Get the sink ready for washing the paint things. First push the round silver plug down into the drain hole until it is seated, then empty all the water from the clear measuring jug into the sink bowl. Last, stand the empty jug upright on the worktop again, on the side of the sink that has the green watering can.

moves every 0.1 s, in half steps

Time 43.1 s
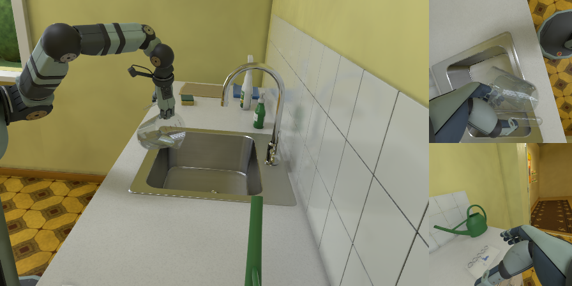C525 R382569380585549517518502402081t513490603i518589604m503590605r489590602e277540374 L459598520466559573458421544042t513488605i517434605m503433605r489430602e409541466

L516508478516500516500
L516510478516500516500
L516510478516500514500
L516510480518500514500
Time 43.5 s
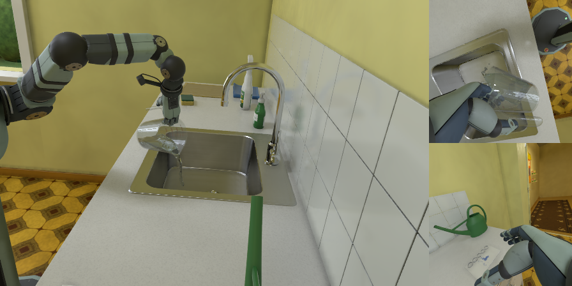C525 R382569380585549517518502402081t513490603i518589604m503590605r489590602e277540374 L463600515460545580468412534042t514488605i516434605m503433605r489430602e414545465

L516508480518500516500
L516506478518498516500t499465489m501512497
L518504478516498516500
L518502478516500516500
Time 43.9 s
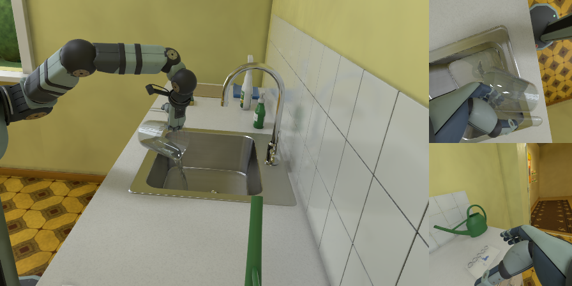C525 R382569379585549517518502402081t513490603i518589604m503590605r489590602e277540374 L467601511455530584479405522042t513488605i516434605m504433605r489430602e419549468

L516500478518500516500
L516500478518500516500
L518500478518500516500
L518498478518500516500
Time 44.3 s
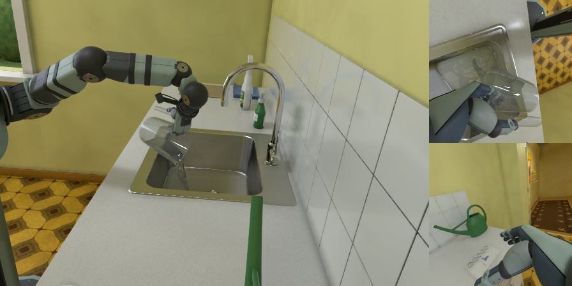C525 R382569380585549517518502402081t513490603i518589604m503590605r489590602e277540374 L471601507453514587490401510042t513488605i516434605m504433605r489430602e425554472

L516498478516500516500
L512498483514500515500
L509500487511500511500
L501498492507500505500
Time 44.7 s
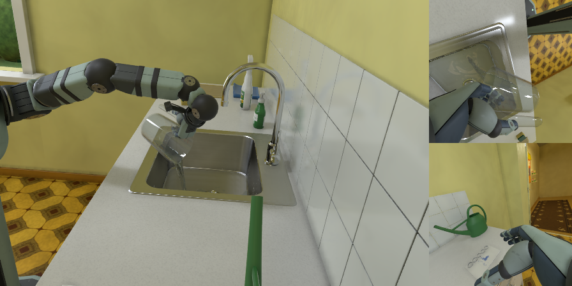C525 R382569380585549517518502402081t513490603i518589604m503590605r489590602e277540374 L475601503452500588500400500042t513488605i516434605m504433605r489430602e430562475

hold
hold
hold
hold
